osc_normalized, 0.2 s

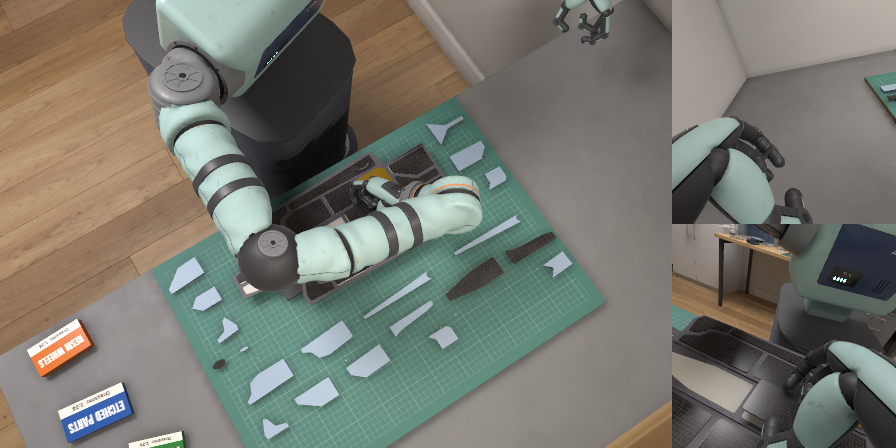R 437 -165 54, -17 -47 -87, -94 35 0, 18, tips 14 18 91, 14 59 92, 5 37 54. L 544 302 134, 5 -50 -86, -99 -11 0, 15, tips 14 -20 90, 14 -59 92, 6 -37 62. Base. Camera 584 -419 1016, -17 21 -96, 78 62 0

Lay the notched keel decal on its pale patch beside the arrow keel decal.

[-0.003, -0.003, -0.031, -0.013, -0.007, 0.014, 0.92, 0.000, 0.000, 0.000, 0.000, 0.000, 0.000, 0.000, 0.000, 0.000, 0.000, 0.000, 0.000, 0.000, 0.000, 0.000, 0.63, 0.000, 0.000, 0.000, 0.000, 0.000, 0.000, 0.000, 0.000, 0.000, 0.000, 0.000, 0.000]
